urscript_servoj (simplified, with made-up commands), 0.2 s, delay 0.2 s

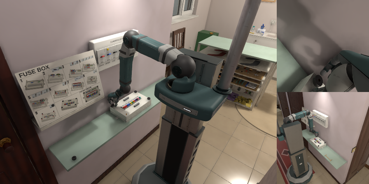R joints 90 74 103 -38 -9, 53 -520 81, -8 -8 -99, 12 -99 7, 22, tips 15 21 125, 15 73 126, 6 44 74. Torso joints 888. Base. Camera 753 338 936, -63 -54 -56, -66 75 3
servoj([1.5769, 1.2910, 1.7985, -0.6718, -0.1601])
rq_move(196)
set_thumb([0.015, 0.021, 0.125])
set_index([0.015, 0.073, 0.126])
set_middle([0.006, 0.044, 0.074])
set_torso([0.888])
set_base([0.000, 0.000, 0.0000])

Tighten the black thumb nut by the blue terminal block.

servoj([1.5433, 1.3084, 1.8202, -0.7743, -0.5729])
rq_move(195)
set_index([0.015, 0.072, 0.126])
set_base([0.000, 0.000, 0.0002])
